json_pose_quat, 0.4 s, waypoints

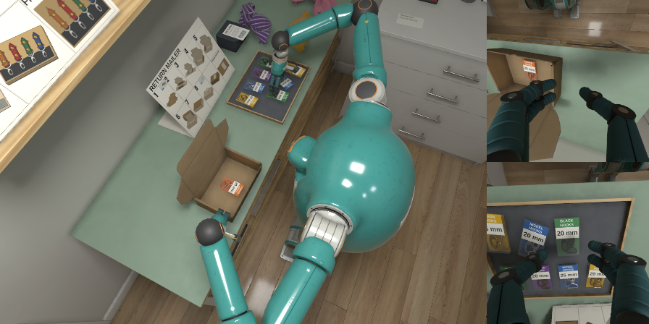R 383 -376 942, -1 1 -100, -1 100 1, 61, tips 0 -39 146, 12 38 146, -12 38 146. L 311 312 1018, 16 -26 -95, 1 97 -26, 35, tips 0 26 146, 12 -25 147, -12 -25 147. Base. Camera 77 483 2032, 23 -37 -90, -90 -43 -5
{"right": {"position": [0.383, -0.376, 0.942], "rotation": [0.006, 0.006, -1.000, -0.003], "gripper": 0.061, "thumb": [0.000, -0.039, 0.146], "index": [0.012, 0.038, 0.146], "middle": [-0.012, 0.038, 0.146]}, "left": {"position": [0.311, 0.312, 1.018], "rotation": [0.083, -0.004, 0.988, -0.130], "gripper": 0.035, "thumb": [0.000, 0.026, 0.146], "index": [0.012, -0.025, 0.147], "middle": [-0.012, -0.025, 0.147]}, "base": [0.000, 0.000, 0.000]}

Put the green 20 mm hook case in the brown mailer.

{"right": {"position": [0.383, -0.376, 0.871], "index": [0.012, 0.039, 0.146]}, "left": {"middle": [-0.012, -0.026, 0.147]}}
